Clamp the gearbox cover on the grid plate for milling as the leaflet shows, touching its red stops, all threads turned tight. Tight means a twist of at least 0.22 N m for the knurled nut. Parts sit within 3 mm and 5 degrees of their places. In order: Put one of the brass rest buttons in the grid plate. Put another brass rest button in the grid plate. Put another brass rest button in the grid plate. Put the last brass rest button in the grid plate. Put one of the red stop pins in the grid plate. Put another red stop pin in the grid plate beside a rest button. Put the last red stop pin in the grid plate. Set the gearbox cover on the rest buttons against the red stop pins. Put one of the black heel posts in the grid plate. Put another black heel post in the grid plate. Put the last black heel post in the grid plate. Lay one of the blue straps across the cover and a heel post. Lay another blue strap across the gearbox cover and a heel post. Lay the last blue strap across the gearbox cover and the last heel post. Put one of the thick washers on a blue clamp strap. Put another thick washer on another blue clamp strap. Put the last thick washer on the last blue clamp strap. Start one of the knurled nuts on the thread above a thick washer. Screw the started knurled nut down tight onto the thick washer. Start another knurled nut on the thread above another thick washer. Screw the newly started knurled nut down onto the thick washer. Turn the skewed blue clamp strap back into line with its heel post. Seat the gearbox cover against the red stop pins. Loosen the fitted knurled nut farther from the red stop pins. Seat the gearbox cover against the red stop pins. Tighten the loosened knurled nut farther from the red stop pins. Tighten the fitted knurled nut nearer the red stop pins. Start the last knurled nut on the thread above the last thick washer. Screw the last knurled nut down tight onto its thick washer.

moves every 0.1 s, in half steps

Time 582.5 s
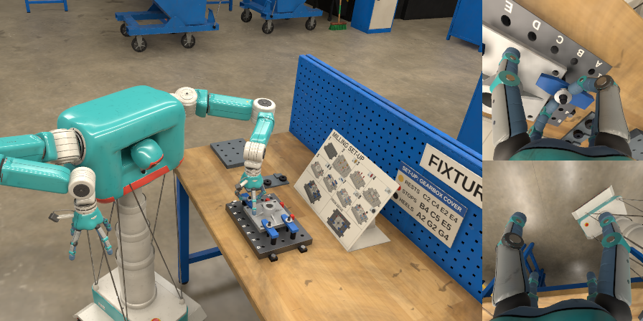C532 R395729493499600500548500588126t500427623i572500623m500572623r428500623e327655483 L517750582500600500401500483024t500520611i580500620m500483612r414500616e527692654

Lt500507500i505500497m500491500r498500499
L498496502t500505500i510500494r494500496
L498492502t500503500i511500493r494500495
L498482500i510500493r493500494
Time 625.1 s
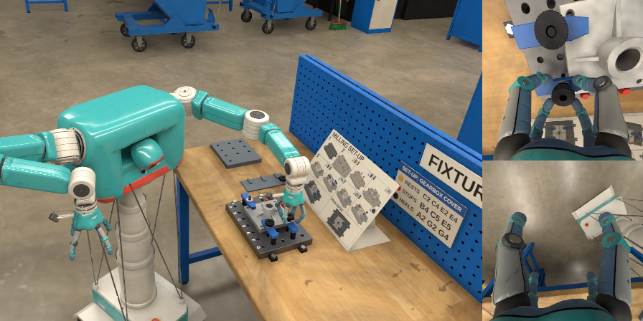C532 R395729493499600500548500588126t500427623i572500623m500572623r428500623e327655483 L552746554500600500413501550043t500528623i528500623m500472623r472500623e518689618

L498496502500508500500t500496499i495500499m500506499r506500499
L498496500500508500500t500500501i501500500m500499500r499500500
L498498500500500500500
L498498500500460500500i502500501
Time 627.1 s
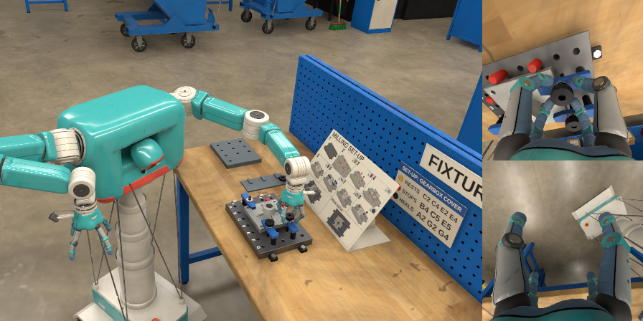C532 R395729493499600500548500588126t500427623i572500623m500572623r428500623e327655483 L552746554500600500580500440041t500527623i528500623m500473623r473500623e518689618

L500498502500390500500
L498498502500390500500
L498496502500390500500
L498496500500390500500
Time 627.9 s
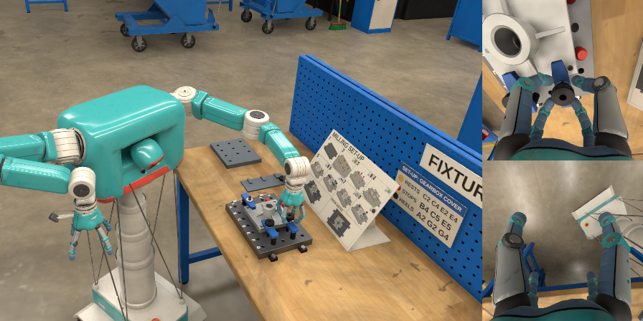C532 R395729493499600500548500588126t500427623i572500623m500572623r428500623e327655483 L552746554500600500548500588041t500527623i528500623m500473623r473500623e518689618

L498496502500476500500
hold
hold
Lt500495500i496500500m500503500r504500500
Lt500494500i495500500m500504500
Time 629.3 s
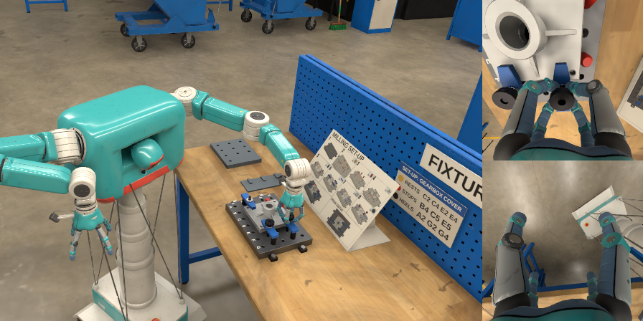C532 R396729493499600500548500588126t500427623i572500623m500572623r428500623e327655483 L552748554500600501539499592017t500515621i515500620m500484620r485500620e518689618

L497482497498544498500t500482489i476500484m500524484r523500485
L497482497498582498500
L498482498498602500500
L498482498498606500500
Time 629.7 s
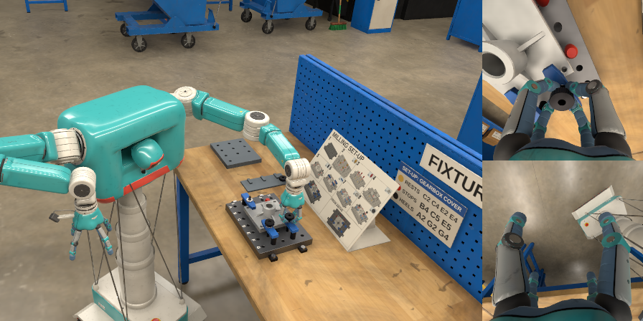C532 R396729493499600500548500588126t500427623i572500623m500572623r428500623e327655483 L552748554499600500584500554017t500515621i515500620m500484620r485500620e518689618

L498482498498606498500
L496482499500606498500
L496482499500606500500
L496482499500606500500i475500484m500524484r524500484
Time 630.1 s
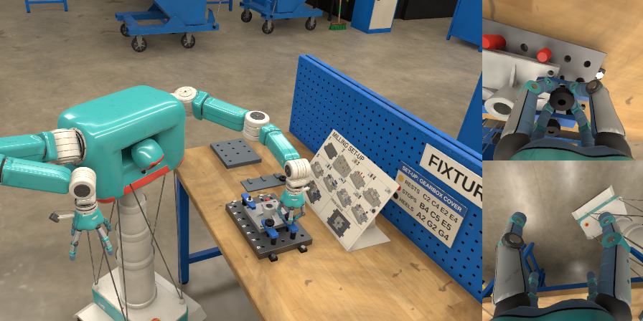C532 R396729493499600500548500588126t500427623i572500623m500572623r428500623e327655483 L552748554500600501598500480018t500515621i515500620m500484620r485500620e518689618

L496482501498606500500
L496482501498606500500
L496482501500606500500
L496482501500606500500
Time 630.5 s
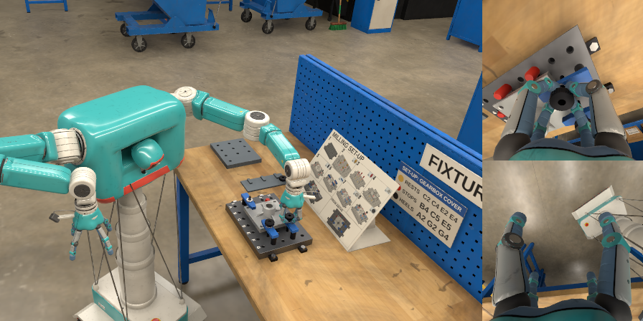C532 R396729493499600500548500588126t500427623i572500623m500572623r428500623e327655483 L552748554500600500563500422018t500515621i515500620m500484621r485500620e518689618

L497480503500606500500
L497480503500606500500
L498480502500606498500
L498480502500606498500
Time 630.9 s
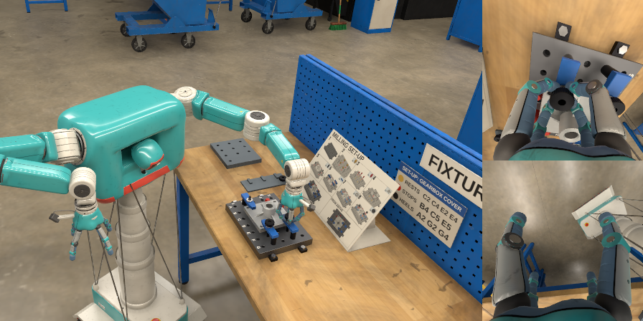C532 R396729493499600500548500588126t500427623i572500623m500572623r428500623e327655483 L552748554500600500481500402018t500515621i515500620m500484621r485500620e518689618

L498480502500606500500
L498480502500606500500
L498480502500606500500
L500480502500600498500
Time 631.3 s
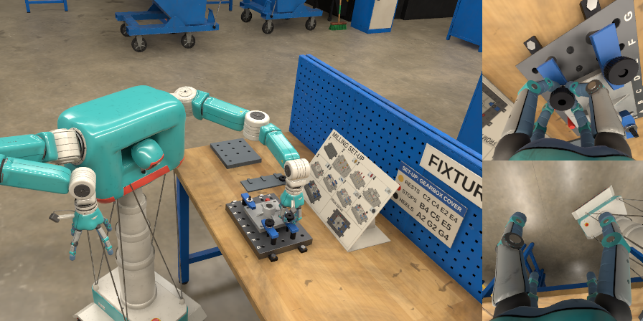C532 R396729493499600500548500588126t500427623i572500623m500572623r428500623e327655483 L551748554499600500418500443018t500515621i515500620m500484621r485500620e518689618

L500480502500564498500
hold
hold
hold
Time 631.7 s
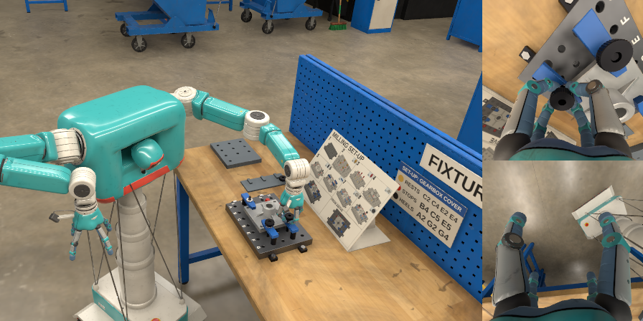C532 R396729493499600500548500588126t500427623i572500623m500572623r428500623e327655483 L551748554500600500408500460018t500515621i515500620m500484621r485500620e518689618

L500480502500546498500
L500480502500592498500
L500480502500610498500
L500480500500612498500
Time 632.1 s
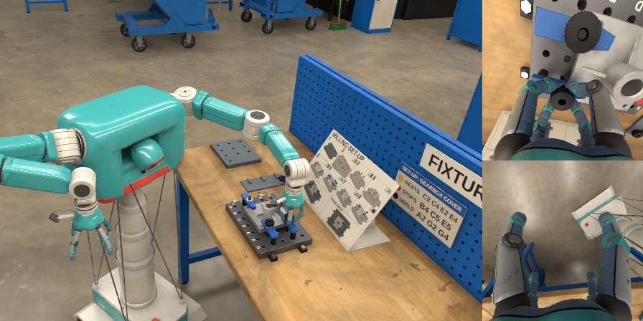C532 R396729493499600500548500588126t500427623i572500623m500572623r428500623e327655483 L551748554500600500402500522018t500515621i515500620m500484621r485500620e519689619

L502480500500612498500
L502480500500604500500
L500480500500566498500
L500480498498526498500
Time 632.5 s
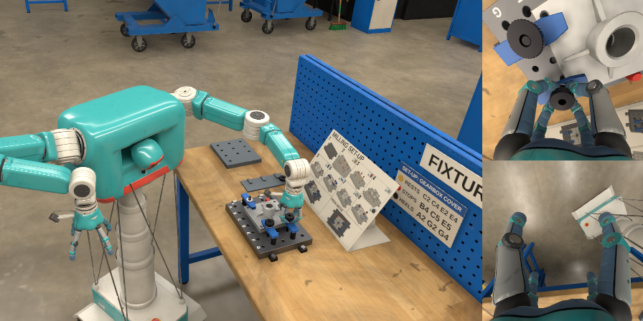C532 R396729493499600500548500588126t500427623i572500623m500572623r428500623e327655483 L551748554500600501432499573018t500516622i515500620m500484621r485500620e518689618

hold
hold
L500480498500504498500t500485492i480500489m500519489r519500489
L500480498500506498500t500495498i493500497m500507497r507500497
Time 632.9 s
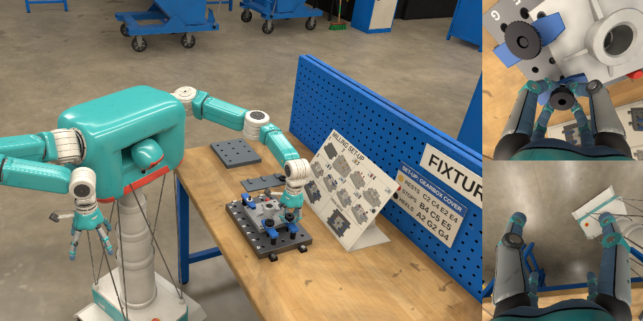C532 R396729493499600500548500588126t500427623i572500623m500572623r428500623e327655483 L551748554499600501433499574018t500516622i515500620m500484621r485500620e518689618

L500482500498508498500t500501500i501500500m500499500r499500500
L500482500498508498500t500502500i502500500m500498500r498500500
L500484500500508498500t500502499i502500499m500498499r498500499
L498486500500500500500t500503499i502500499m500498499r498500499
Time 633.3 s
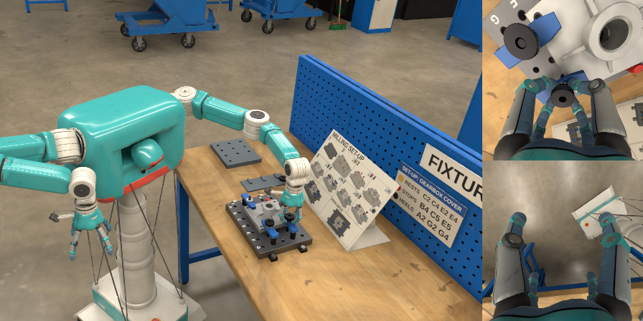C532 R395729493499600500548500588126t500427623i572500623m500572623r428500623e327655483 L552747554500600500438500579029t500521623i521500623m500479622r479500622e518688618

L498490500500462500500t500506499i505500499m500494499r495500499
L497494503500422500500t500506500i506500500m500493501r494500500
L497500503500404500500t500505500i507500501r493500501
L498502502500400502500t500502500i504500501m500497501r496500501
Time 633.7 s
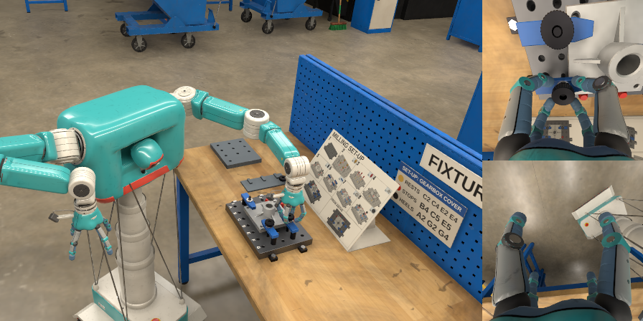C532 R395729493499600500548500588126t500427623i572500623m500572623r428500623e327655483 L552746554500600500406500533041t500528623i527500622m500473623r473500622e519688618

L498502502500400502500t500500501i501500501r499500501
L498500502500400500500
L498498502500400500500
L498496502500400500500
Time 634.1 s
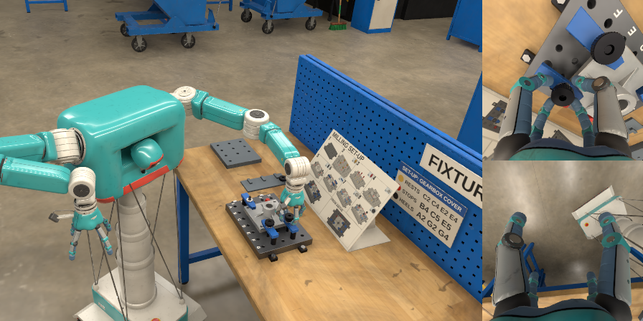C532 R395729493499600500548500588126t500427623i572500623m500572623r428500623e327655483 L552746554500600500408500461041t500527624i527500623m500473623r473500623e518688618

L498496502500400500500
L498496500500400500500
L498498500500398500500
L498498500500406500500
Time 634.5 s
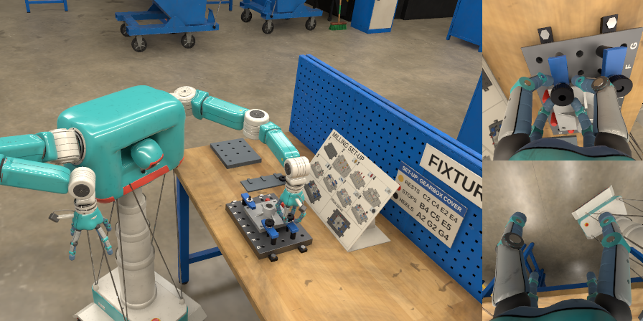C532 R395729493499600500548500588126t500427623i572500623m500572623r428500623e327655483 L551746554500600500459500409041t500527624i527500623m500473623r473500623e518688618

L500496502500442500500
L500496502500478500500
L498496500
hold
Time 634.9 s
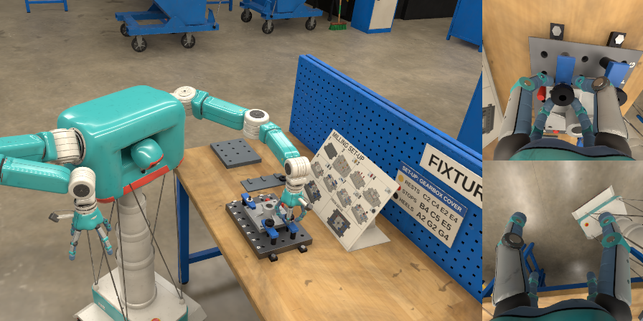C532 R395729493499600500548500588126t500427623i572500623m500572623r428500623e327655483 L551746554500600500476500403041t500527624i527500623m500473623r473500623e518688618

Lt500495500i496500500m500503501r504500500
Lt500494500i495500500m500504501r505500500
Lt500494499i495500500r505500500
Lt500494500i495500500m500506500r505500500
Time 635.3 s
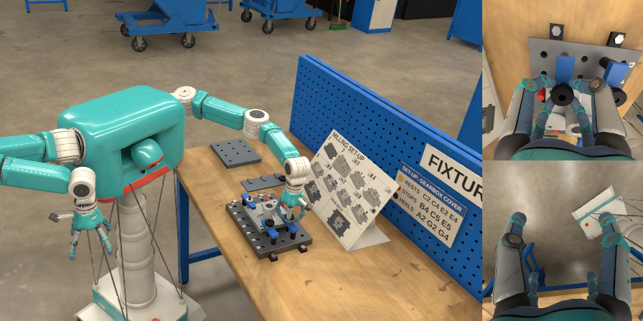C532 R395729493499600500548500588126t500427623i572500623m500572623r428500623e327655483 L551746554500600500475500403032t500522623i523500623m500476624r477500623e518688618

Lt500494500i495500500m500506500r505500500
Lt500499500i499500500m500506500r505500500
Lt500494497i493500497m500508497r507500497
Lt500486492i480500490m500520489r519500490
Lt500478487i470500482m500529481r528500482
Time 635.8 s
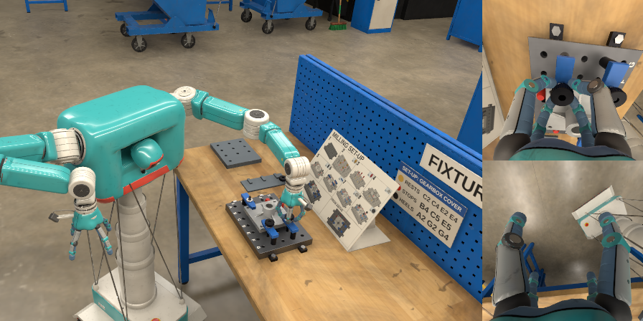C532 R395729493499600500548500588126t500427623i572500623m500572623r428500623e327655483 L551746554500600500475500403028t500520623i521500623m500479624r480500623e518688618

Lt500482491i476500487m500524486r523500487
L500492502500508498500i478500488m500522488r521500488
L498484502500546498500t500484491i480500488m500521488r520500488
L498484502500586498500t500482490i477500486m500523486r523500486
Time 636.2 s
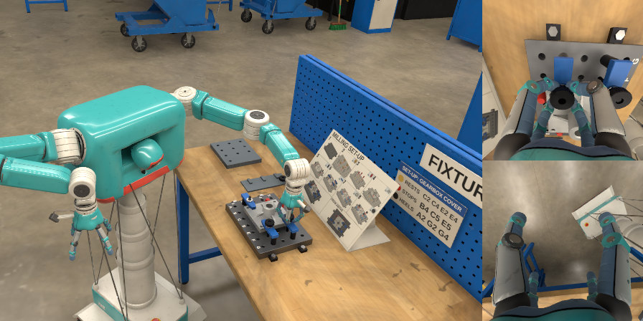C532 R395729493499600500548500588126t500427623i572500623m500572623r428500623e327655483 L551748554500600500462500407020t500517622i516500621m500484621r484500621e518689618

L500484502500606500500t500480488i474500483m500526483r525500484
L500484502498612500500
L500484502498612500500
L500482502500604498500i476501484m500525484r524501484
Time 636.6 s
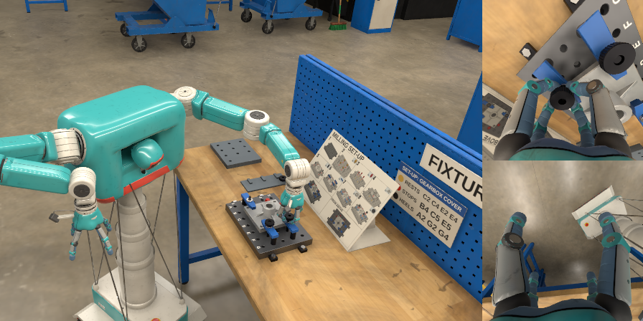C532 R396729493499600500548500588126t500427623i572500623m500572623r428500623e327655483 L551748554499600500407499463018t500516622i515500621m500485621r485500621e518689618

L500482500500566498500
hold
L500482500498504498500
hold
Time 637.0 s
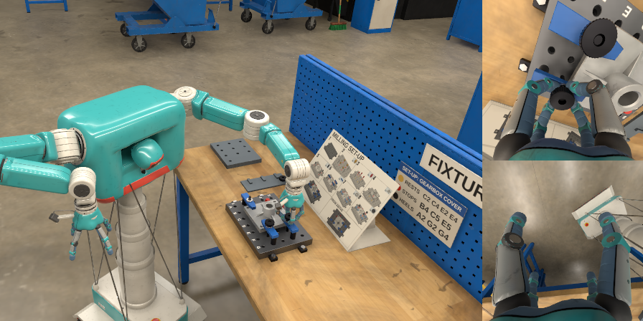C532 R396729493499600500548500588126t500427623i572500623m500572623r428500623e327655483 L551748554500600500400500491018t500516622i515500621m500485621r485500620e518689618

hold
L500482500500540498500t500480488i476501484r524501485
L500482500500580498500i476501484m500524484r524501484
L500482500500596500500i476502484r524502484
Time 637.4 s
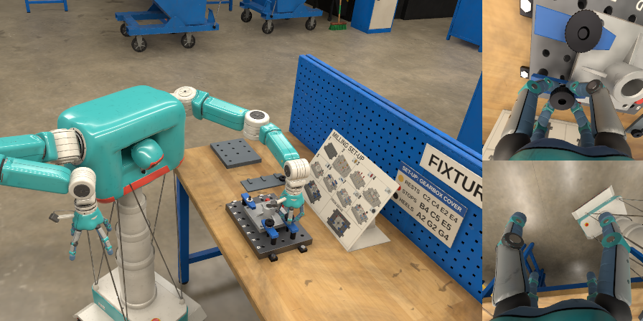C532 R396729493499600500548500588126t500427623i572500623m500572623r428500623e327655483 L551748554500600501402500520018t500516622i515500621m500485621r485500620e518689618

L500482500498598500500i476502484r524502484
L500482500498598498500i476502484r524502484
L500482500498590498500i476502484r524502485
L500482500500558498500i476502484r524502485
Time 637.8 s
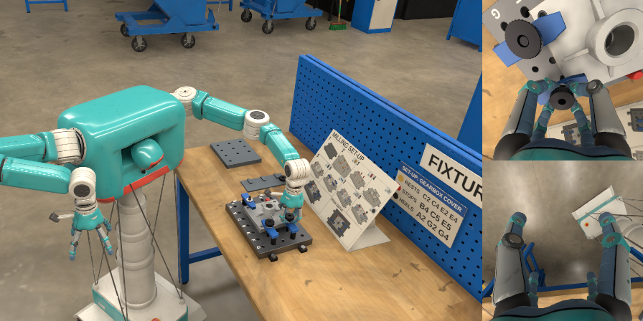C532 R396729493499600500548500588126t500427623i572500623m500572623r428500623e327655483 L551748554500600500432499574018t500516621i515500621m500485621r485500620e518689618

Li475502484r524502485
Li475502484r524502485
Li475502484r524502485
Lt500485491i481502488m500519489r519502489
L498482500498504498500t500495498i493501497m500507497r507501497
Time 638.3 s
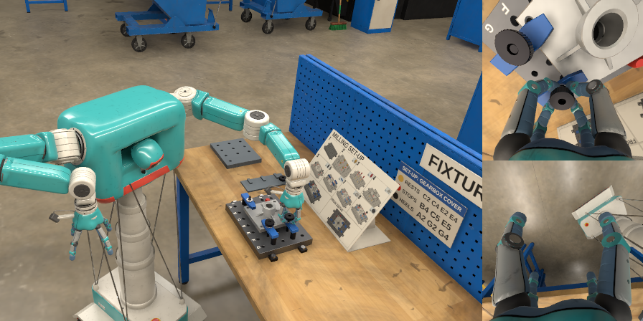C532 R396729493499600500548500588126t500427623i572500623m500572623r428500623e327655483 L552748554500600501446499584018t500516622i516500621m500485621r485500621e518689618

L498482500498506498500t500501500i501500500m500499500r499500500
L498484500498508500500t500502500i501500500m500498500r498500500
L498486500498508500500t500502499i502500499m500498499r498500499
L498488500500506500500t500503499i502500499m500498499r498500499
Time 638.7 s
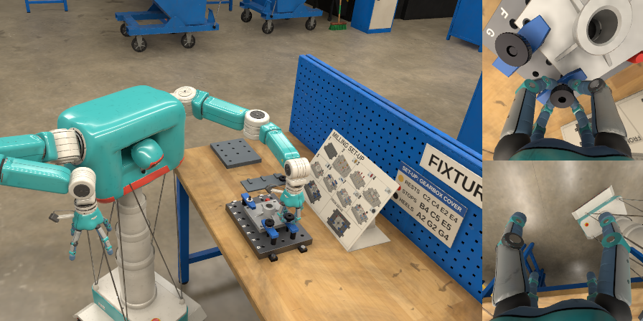C532 R395729493499600500548500588126t500427623i572500623m500572623r428500623e327655483 L552747554500600500451500587026t500520623i520500623m500480622r481500622e519688619

L498490500500498500500t500506500i506500500m500494500r494500500
L496492501500462500500t500507500i506500500m500493500r493500500
L497496503500422500500t500506501i506500501m500493501r493500501
L498500502500404500500t500503501i503500501m500496501r496500501
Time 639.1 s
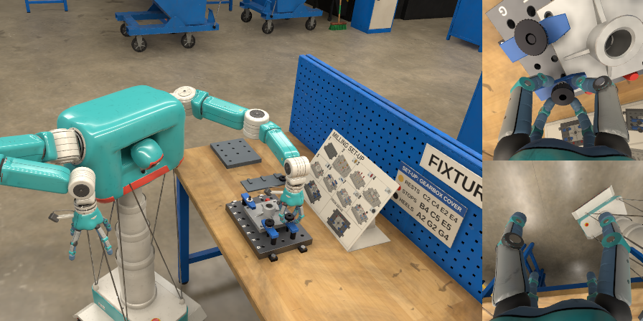C532 R395729493499600500548500588126t500427623i572500623m500572623r428500623e327655483 L551746554500600500423500563042t500528623i527500623m500473623r473500622e519688618

L498500502500400500500t500500501m500499501
L498500502500400500500t500499500
L498498502500400500500
L498498502500400500500r501500500
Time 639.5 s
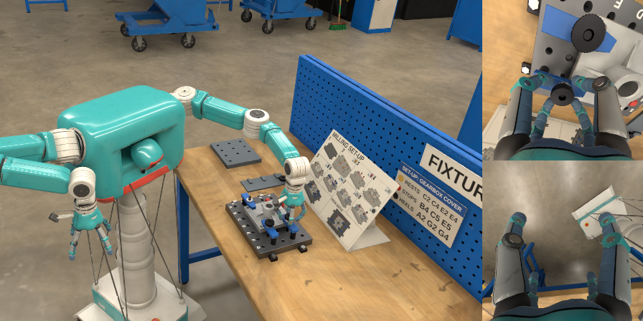C532 R395729493499600500548500588126t500427623i572500623m500572623r428500623e327655483 L552746554500600500400500494042t500527623i528500623m500473623r472500623e519688619

L498498500500400500500
L498498500500400500500
L498496500500400500500
L498496502500400500500
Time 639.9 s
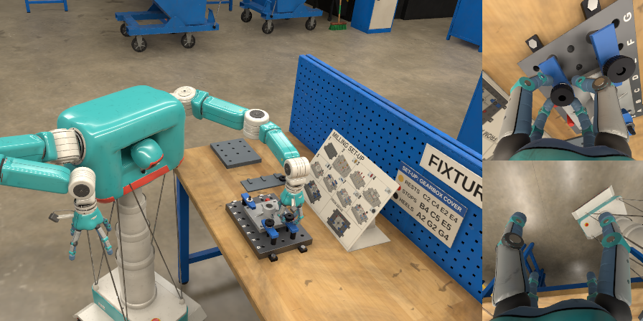C532 R395729493499600500548500588126t500427623i572500623m500572623r428500623e327655483 L551746554500600500431500428041t500527623i527500623m500473623r473500623e518688618

L500496502498406500500
L500496502498440500500
L498498500500478500500
L498498500
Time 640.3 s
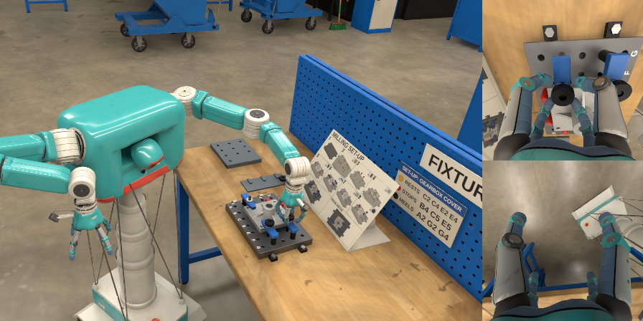C532 R395729493499600500548500588126t500427623i572500623m500572623r428500623e327655483 L551746554500600500461500408041t500527623i527500623m500473623r473500623e519688619

hold
Lt500496500i495500500m500505500r504500500
Lt500495500
Li494500500m500506500r505500500
Lt500495500i494500500m500506500r505500500
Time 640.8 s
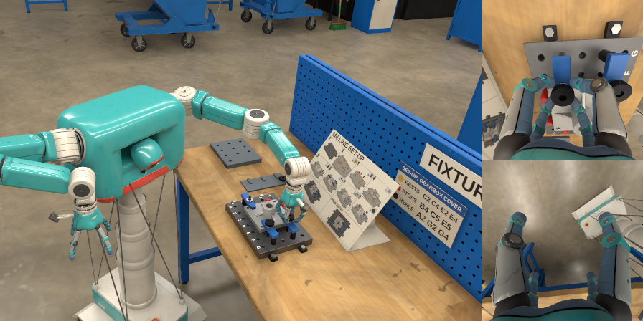C532 R395729493499600500548500588126t500427623i572500623m500572623r428500623e327655483 L552746554500600500460500408033t500523623i523500623m500477623r476500623e519688618

Lt500495500i494500500m500506500r505500500
Lt500499500i499500500m500506500r505500500
Lt500495497i492500496m500508496r507500497
Lt500486493i479500489m500520489r519500490
Lt500478488i468500480m500530480r529500481
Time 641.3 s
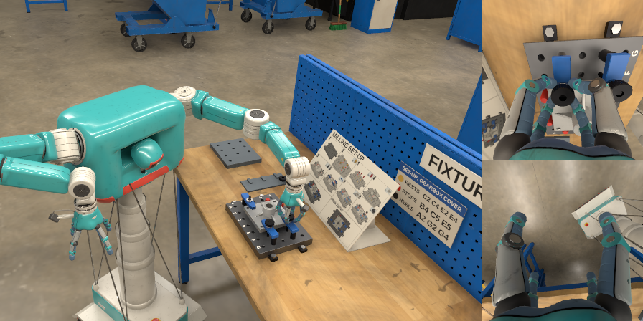C532 R395729493499600500548500588126t500427623i572500623m500572623r428500623e327655483 L552746554500600500460500408028t500522623i521500624m500480624r479500623e519688618

L498494500t500477487i468500479m500531479r530500480
L498488500500506498500i472500481m500528481r527500482
L498484502500544498500t500482489i475500483m500525483r525500484
L498484502500588498500
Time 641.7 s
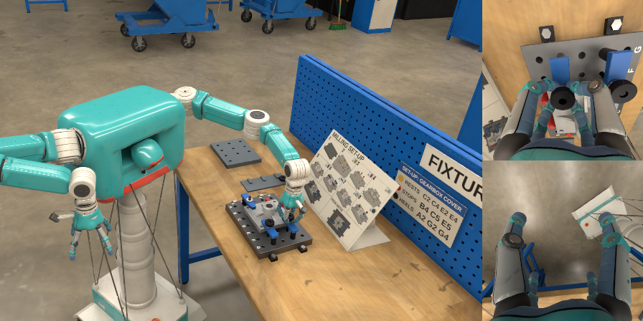C532 R396729493499600500548500588126t500427623i572500623m500572623r428500623e327655483 L552748554500600500448500414018t500517621i515500621m500486621r485500620e519688619

L498482502500608500500
L498482502500612500500
L498482500500610500500
L498482502500604498500
